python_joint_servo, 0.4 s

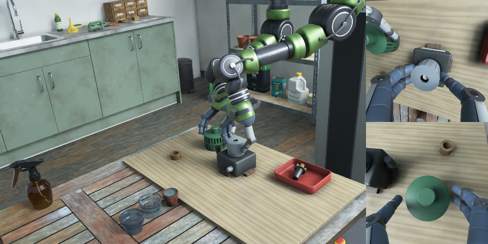R joints 4 -3 86 49 -70 55, 540 -160 819, 51 7 -86, 13 -99 0, 99, tips 0 -59 145, 12 57 147, -12 57 146. L joints -25 35 48 -25 -93 -67, 606 -3 861, -2 -22 -97, 4 97 -22, 43, tips 0 30 144, 12 -31 146, -12 -30 147. Torso joints 725. Camera 1341 673 1381, -57 -72 -40, -75 65 -10
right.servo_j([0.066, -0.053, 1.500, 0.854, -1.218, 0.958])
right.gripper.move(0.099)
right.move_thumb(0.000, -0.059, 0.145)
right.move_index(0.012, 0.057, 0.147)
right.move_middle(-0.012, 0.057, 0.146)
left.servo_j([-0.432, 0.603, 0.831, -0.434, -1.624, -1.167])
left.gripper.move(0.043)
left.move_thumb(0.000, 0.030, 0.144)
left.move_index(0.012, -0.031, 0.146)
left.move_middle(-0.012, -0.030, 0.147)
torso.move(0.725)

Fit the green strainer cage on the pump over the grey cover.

right.servo_j([0.065, -0.054, 1.502, 0.854, -1.218, 0.958])
right.gripper.move(0.093)
right.move_thumb(0.000, -0.054, 0.145)
right.move_index(0.012, 0.053, 0.147)
right.move_middle(-0.012, 0.052, 0.146)
left.servo_j([-0.432, 0.593, 0.852, -0.441, -1.618, -1.205])
left.gripper.move(0.028)
left.move_thumb(0.000, 0.008, 0.137)
left.move_index(0.012, -0.011, 0.141)
left.move_middle(-0.012, -0.011, 0.142)
